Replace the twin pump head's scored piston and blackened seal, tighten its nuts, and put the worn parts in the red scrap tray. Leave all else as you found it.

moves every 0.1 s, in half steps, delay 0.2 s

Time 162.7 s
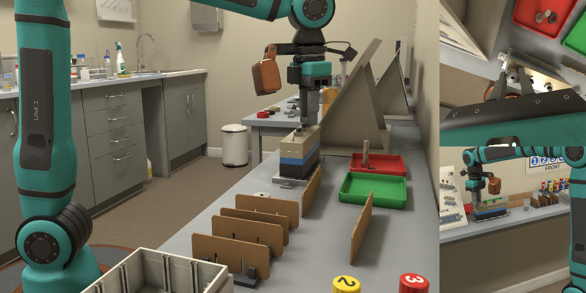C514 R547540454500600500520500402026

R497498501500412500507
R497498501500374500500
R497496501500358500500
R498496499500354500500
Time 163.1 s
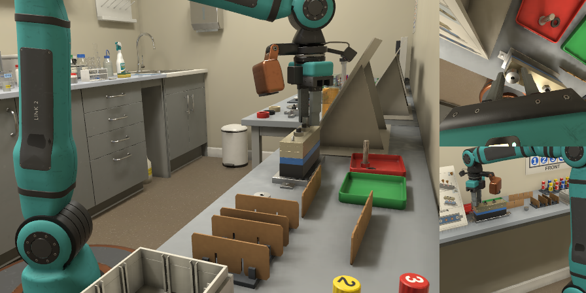C514 R547540454500600500535500406033

R498496499498352499500
R498496499499352497500
R497496501501350498500
R496498501501350498500
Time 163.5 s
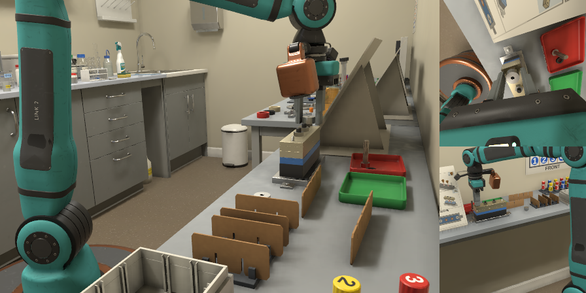C514 R547540454500600500590500456033

R496498501500350500500
R496498499498352499500
R498496499498366499487
R498496499500440500500
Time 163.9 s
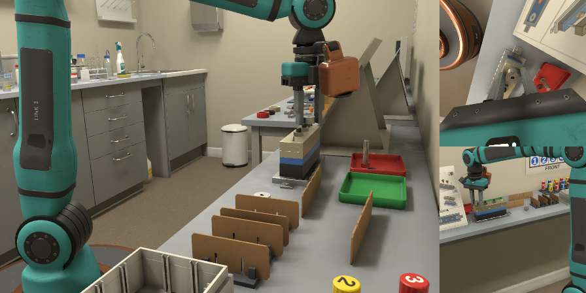C514 R547540454500600500594500534033

R497498501501526498500
R497498501501598498500
R497498501501632498500
R497498501500644500500
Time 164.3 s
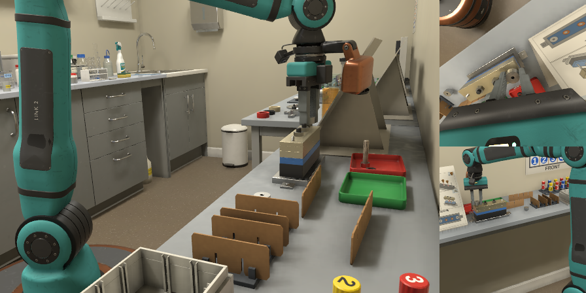C514 R547540454500600500569500572026

R497498501502648501500
R497498501502648501500
R497498501502648501500
R497498501500648500500
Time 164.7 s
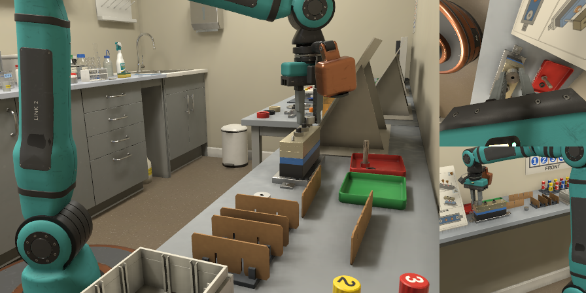C514 R547540454500600500600500508026

R497498501500650500500
R497498501500650500500
R497498501501642498500
R497498501501604498500
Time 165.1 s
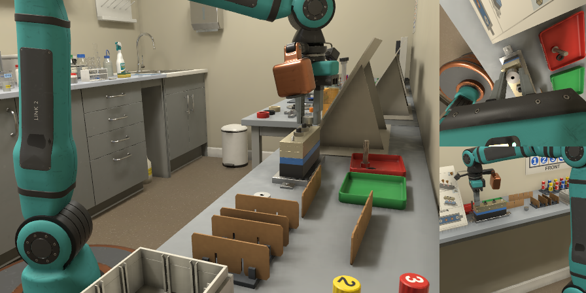C514 R547540454500600500576500435026

R498498499501562498500
hold
hold
hold
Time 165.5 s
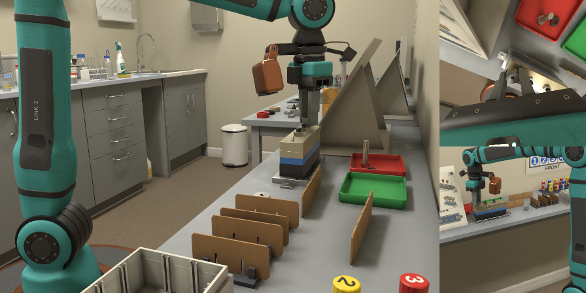C514 R547540454500600500523500403026

hold
R497498501500456500510
R497498501500412500507
R497496501500374500500
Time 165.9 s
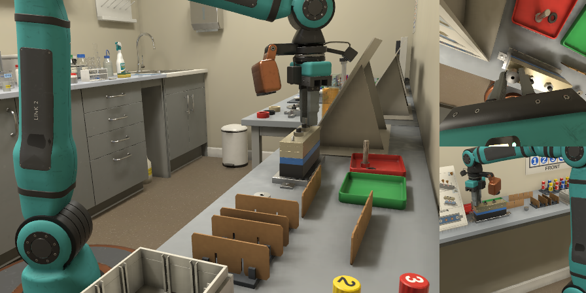C514 R547540454500600500520500402026

R497496501500358500500
R498496499500352500500
R498498499500350500500
R498498499500350500500
